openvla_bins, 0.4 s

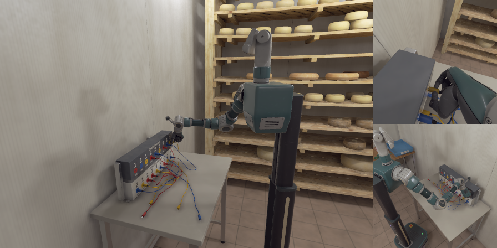R -108 146 1652, -45 87 21, 40 -2 92, 0, tips 16 35 106, 18 56 108, 7 45 63, -10 43 56, -22 42 51. Base. Camera 733, -2 -96 -27

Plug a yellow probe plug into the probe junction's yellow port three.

125 129 129 128 128 128 0 128 129 127 128 127 127 128 128 128 128 128 128 128 128 128 128 128 128
